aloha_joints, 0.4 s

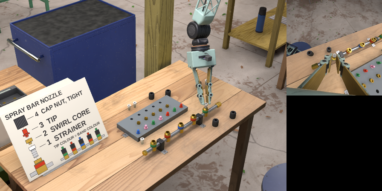R joints 10 49 118 47 37 -159, 648 45 110, -13 47 -87, 97 25 -1, 16. Torso joints 249. Base. Camera 890 1667 1248, 3 -82 -57, -100 -4 0
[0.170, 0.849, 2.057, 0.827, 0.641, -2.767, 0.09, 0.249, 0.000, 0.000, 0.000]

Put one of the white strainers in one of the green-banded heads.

[0.170, 0.866, 2.061, 0.858, 0.622, -2.807, 0.06, 0.249, 0.000, 0.000, 0.000]
